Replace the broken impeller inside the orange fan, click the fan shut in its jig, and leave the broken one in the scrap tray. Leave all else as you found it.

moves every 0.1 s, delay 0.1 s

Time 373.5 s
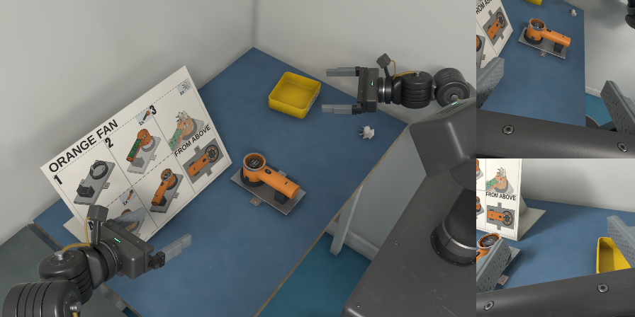C550 R557708480405520522519488597110e670726440 L467696372561538570579483440110e444693268

hold
R500498500 L500499500
R500495500e500495500 L500495500e500495500
R500489500e500489500 L500489500e500489500
R500484500e500483499 L500483500e500483500
R500479500e500479500 L500479500e500479500
R500474500e500475501 L500474500e500476500
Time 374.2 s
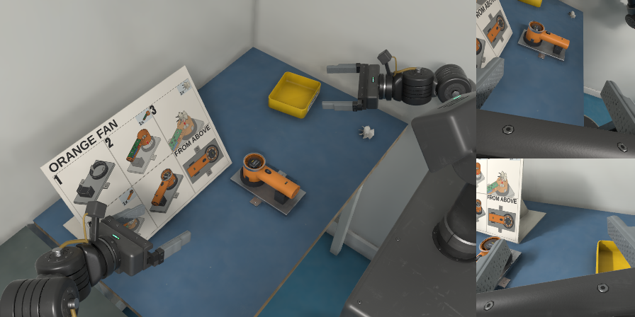C550 R557705480405520522519488597110e670722440 L467693372561538570579483441110e444690268

R500469500e500472503 L500470500e499472501
R500470499e501472503 L500470500e499473501
R500473499e501474502 L501473500e499475500
R500478500e500478500 L501478499e500478500
R500478500e500478499 L500478499e500478499
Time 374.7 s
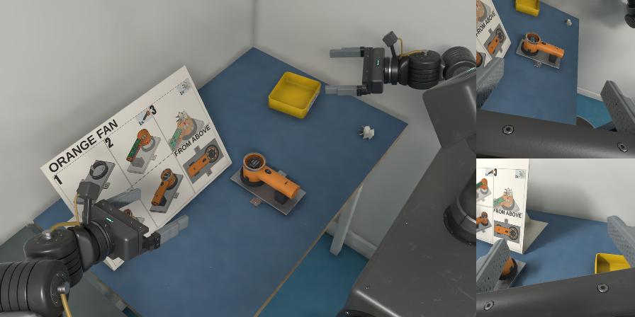C550 R557692480405520522519488597110e671709441 L467679372561538570579483441110e444677268

R500478500e500478499 L499478500e500477500
R500477500e500477500 L500477500e500477500
R500477500e500477499 L501477500e500477500
R500476500e500476499 L501476500e500476500
R501476500e500476499 L500476500e500475500
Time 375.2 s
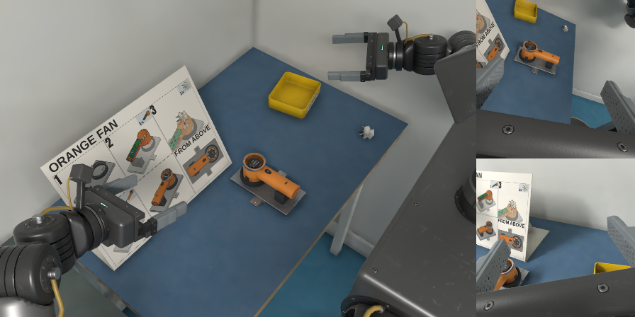C550 R557681480405520522519488597110e671698441 L467669372561538570579483441110e444667268

R500474500e500475500 L500475500e500475500
R500474500e500475500 L500475500e500475500
R500475500e500475500 L500475500e500475500
R500477500e500476499 L500476500e500476500
R500476500e500476500 L500475500e500475500
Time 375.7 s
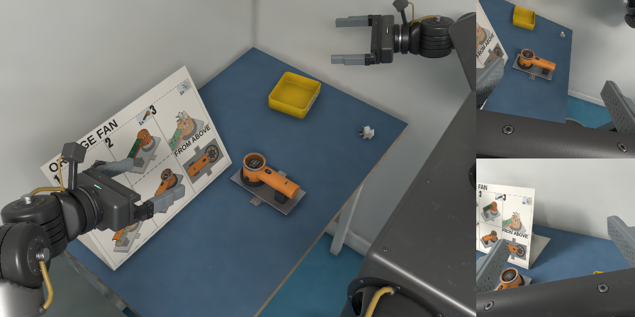C550 R557669480405520522519488597110e670687441 L468657372561538570579483440110e444655268

R500476500e500477499 L500476500e500476500
R500475500e500476500 L500476499e500476500
R500475500e500475500 L500475499e500475500
R500475499e500475500 L500475500e500475500
R500478499e500477498 L500478500e500476500
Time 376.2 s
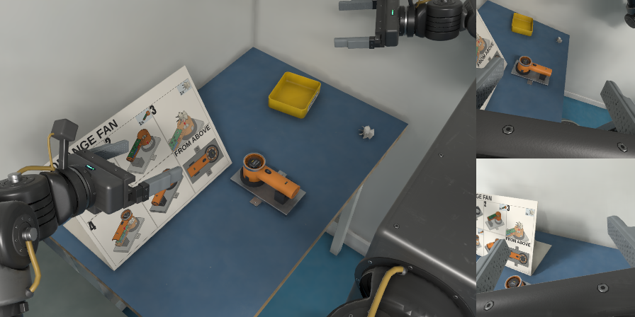C550 R557659480405520522519488597110e670675441 L467647372561538570579483441110e444643268

R500482500e500480496 L500482500e501478499
R500487500e500485496 L500487500e501484499
R500493500 L500493500
hold
hold
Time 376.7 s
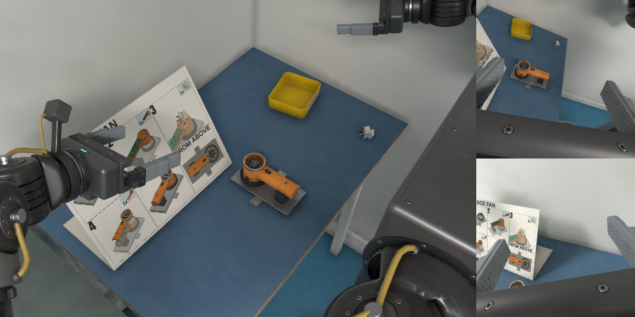C550 R557650480405520522519488597110e670667440 L468638372561538570579483440110e444635268

R498503498500500499480
R495509495499501498500
R489520489498501496500
R484531485497502494500
R478541480496502492500
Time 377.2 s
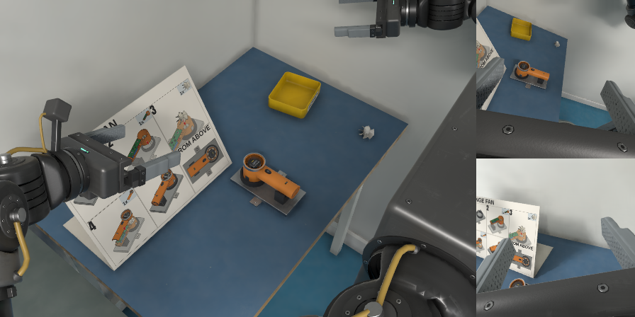C550 R555653478405523522520489597091e669668440 L468638372561538570579483440110e444635268

R475547477495503491500
R473550475494503490500
R474551475494503490500
R474551475495503490500
R474550475495504490500
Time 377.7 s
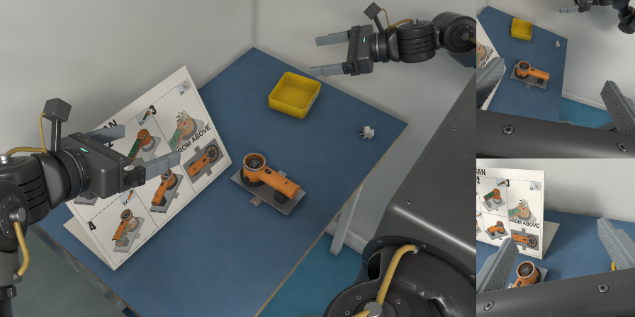C550 R543675468411538524523493597090e660677439 L467638372561538570579483441110e444635268

R474550474495504490500
R474551474495504490500
R474551475495504490500e461532468
R474551475495504490500e461531463
R474550475495504490500e461528457
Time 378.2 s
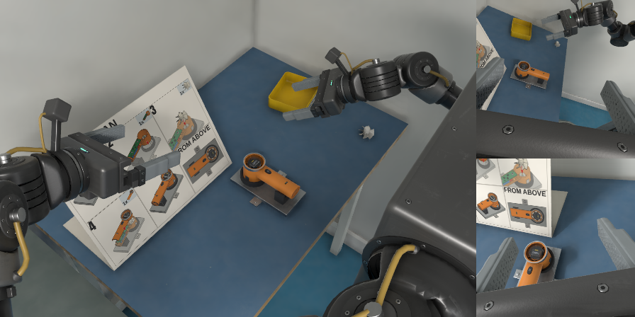C550 R531699456420554525528497596090e643692428 L467638372561538570579483441110e444635268

R475550475495504490500
R477545477496504491500
R481539480497503492500
R487528485498503494500
R492518491498502496500
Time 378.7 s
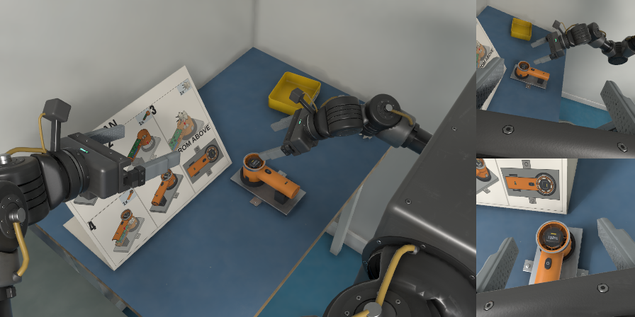C550 R520720446429566525533500594090e627703408 L467638372561538570579483441110e444635268

R497508496
hold
hold
R500500500
hold
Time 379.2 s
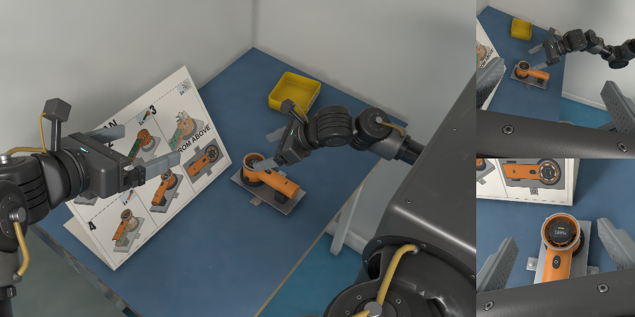C550 R517727443433570525535500594090e624704405 L467637372561538570579483441110e444635268

R500500500
R499501501500500500486
R498503502
R496508503
R493513503e501499508
R490519505e501497516
R489523506e501496521
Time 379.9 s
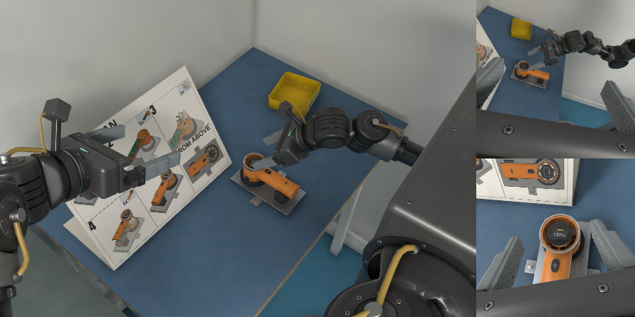C550 R515729443433570525535500594076e624704406 L467637372561538570579483441110e444635268

R490523506e500495521
R492519504e500495521
R494514503e500495516
R496510501e499498509
R498505500e499499502
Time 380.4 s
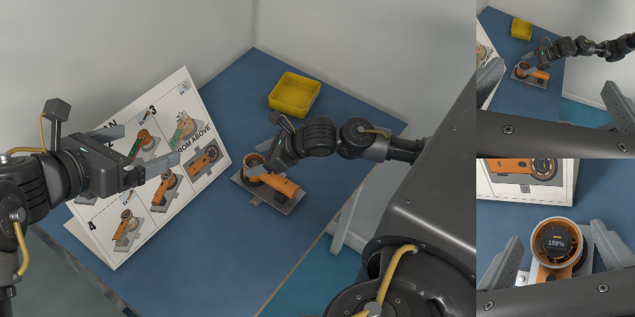C550 R511739446433570525535500594076e623702416 L467638372561538570579483441110e444635268

hold
hold
hold
R500500500500501500460
R500500500500501500460
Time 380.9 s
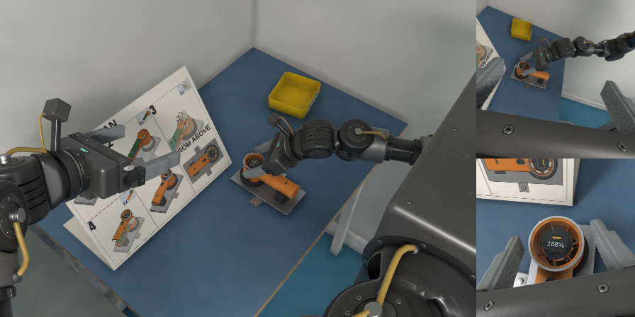C550 R510740446433570525535500594076e623701416 L467637372561538570579483441110e444634268

R500500500500500500460
R500500500500500500460
R500500500500500500490
R500500500500500500490
R500500500500499500490
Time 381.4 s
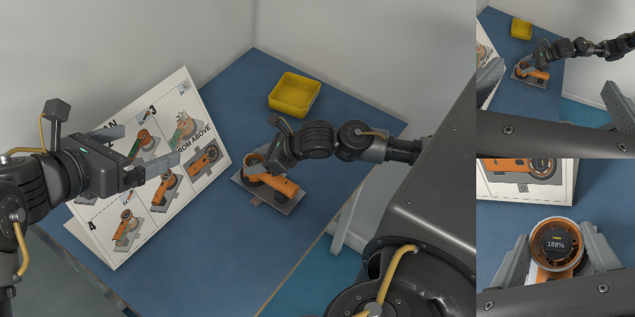C550 R510740446433570526536500593056e623702416 L467637372561538570579483441110e444634268

hold
hold
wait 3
R500498500
R500495500
R500491500
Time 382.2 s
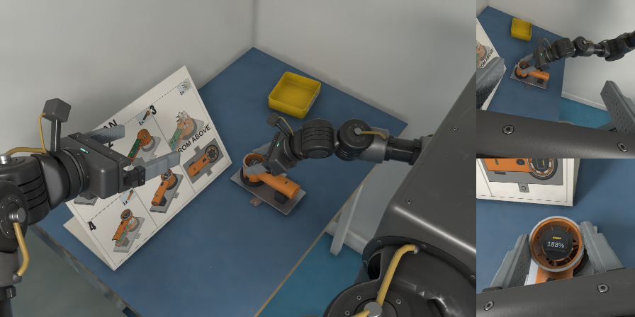C550 R510740446433570525535500594056e623701416 L467637372561538570579483441110e444634268

R500489500
R499485499
R497483497
R491482490500498501500
R483486481500495501500
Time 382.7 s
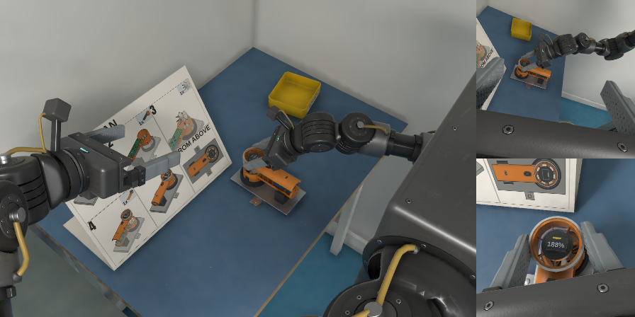C550 R509734445433570525535500594056e622701417 L467637372561538570579483440110e444634268

R472492470500492500500e476504494
R463498461500489500500e469502499
R457503454500487500500e465500504
R457507453500487500500e464495511
R462517457500489500500e467495508
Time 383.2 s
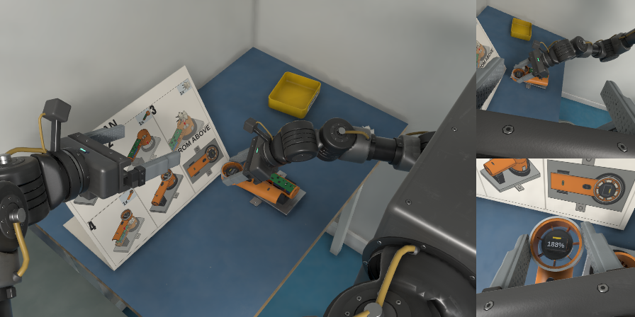C550 R494732429430569515520500598056e611702417 L467638372561538570579483441110e444635268

R468526464500490500500e471494508
R479536475500493500500e479495507
R487540485499496500500
R496538494499498500500
R499531498
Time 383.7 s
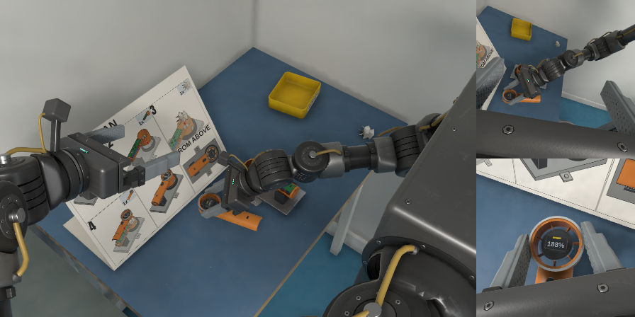C550 R482746416429570506509500600056e598699421 L467638372561538570579483441110e444635268

R501520500
R501511500500500500518e498499502
Re499498504
R500501501
hold
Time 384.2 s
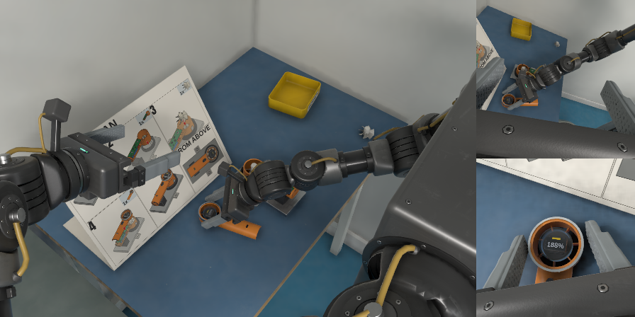C550 R482753416428569506508500600072e597699421 L467637372561538570579483440110e444634268

hold
hold
R501496500
R501490500
R500480500
R500471501
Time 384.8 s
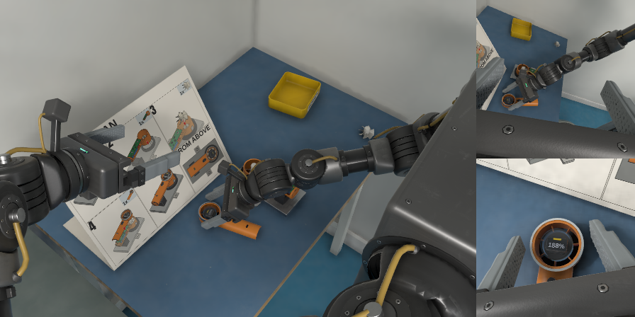C550 R482751416428570506508500600074e597699421 L467638372561538570579483441110e444634268

R504463504500501500500
R509461509500503500500
R518465516500506501500e518500508
R526474523501508501482e526501508
R535485531500511501500e535500508
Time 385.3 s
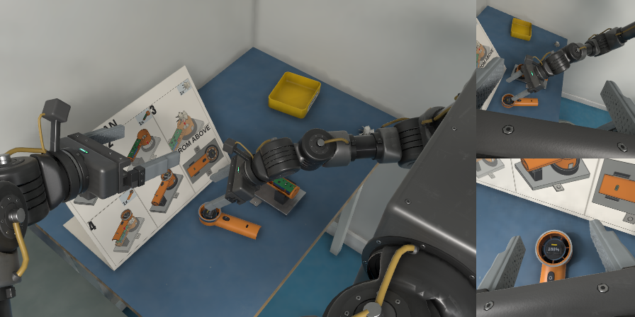C550 R486735420428569509513500599074e601698425 L467638372561538570579483440110e444635268

R540493537500513501500e539497510
R544499539500513501500e543496509
R543500538501513501500
R539501535501512501500
R533501529501511501500
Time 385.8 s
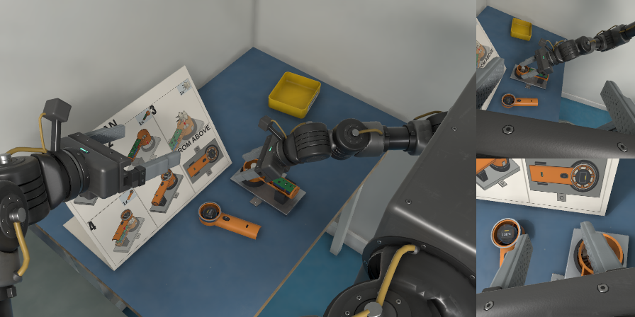C550 R506732436431568524533500595056e619697429 L467638372561538570579483440110e444635268

R523501521500508500500
R515500513500505500500
R506500507
hold
hold
